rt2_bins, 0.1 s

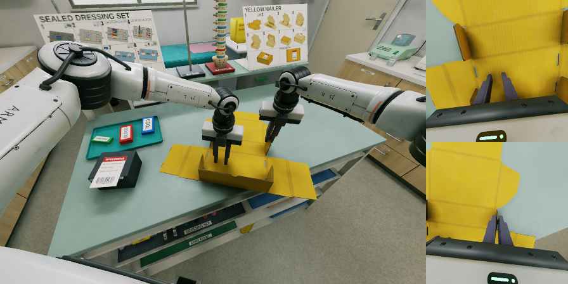R 635 -109 58, 14 0 -99, 2 -100 0, 8. L 521 66 15, 0 0 -100, 1 -100 0, 28. Base. Camera 146 17 498, 68 15 -71, 21 -98 0

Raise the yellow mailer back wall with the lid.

0 128 128 128 128 127 128 250 128 128 128 128 128 128 199 128 128 128
